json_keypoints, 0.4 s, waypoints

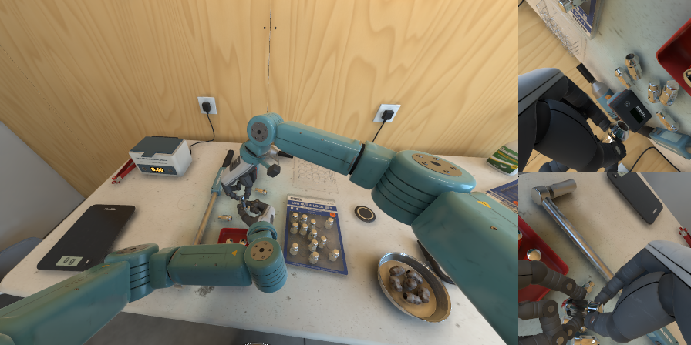R 510 94 133, 3 -18 -98, -15 97 -18, 2, tips 16 35 124, 16 61 125, 6 44 72. L 493 84 112, 61 75 -25, -70 66 26, 6, tips 16 -32 124, 15 -62 125, 6 -45 63. Base. Head 6 43. Camera 190 9 534, 73 8 -68, 11 -99 0
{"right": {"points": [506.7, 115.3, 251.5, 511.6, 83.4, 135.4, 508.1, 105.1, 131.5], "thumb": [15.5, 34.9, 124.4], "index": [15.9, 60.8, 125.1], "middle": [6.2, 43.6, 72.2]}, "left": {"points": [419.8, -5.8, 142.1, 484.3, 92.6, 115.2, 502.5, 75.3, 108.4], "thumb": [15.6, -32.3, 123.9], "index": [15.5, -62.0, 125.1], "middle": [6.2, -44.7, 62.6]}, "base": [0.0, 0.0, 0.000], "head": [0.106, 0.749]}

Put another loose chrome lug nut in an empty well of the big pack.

{"right": {"points": [506.8, 115.2, 254.4, 511.5, 84.5, 138.1, 508.4, 104.0, 134.6], "thumb": [17.3, 51.4, 117.8], "index": [18.0, 44.8, 119.1], "middle": [6.2, 43.7, 67.8]}, "left": {"points": [419.7, -5.8, 145.2, 483.6, 93.2, 118.5, 503.1, 74.7, 111.2], "thumb": [15.7, -31.3, 123.9], "index": [15.5, -63.1, 125.1], "middle": [6.2, -44.7, 63.0]}, "base": [0.0, -0.2, 0.000]}
